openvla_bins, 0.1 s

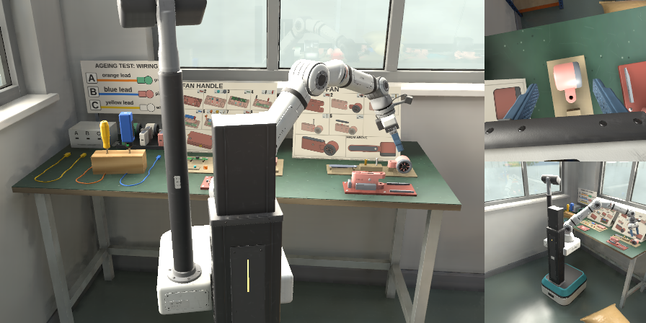R 568 -65 1664, 44 86 27, -19 38 -90, 80. Base. Camera 682, -1 -93 -37

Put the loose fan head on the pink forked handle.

130 130 129 127 125 126 185 128 128 128
